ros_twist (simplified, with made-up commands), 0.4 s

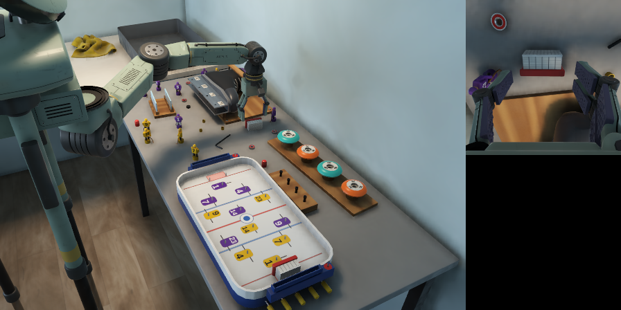R 840 243 819, 1 -1 -100, -99 13 -1, 84. Base. Camera 178 -955 1608, 35 73 -59, 90 -43 0

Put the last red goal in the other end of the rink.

twist: {linear: {x: 0.003, y: 0.002, z: -0.058}, angular: {x: 0.03, y: 0.02, z: 0.00}}
gripper: {position: 0.084}
cmd_vel: {linear: {x: 0.000, y: 0.000}, angular: {z: 0.000}}
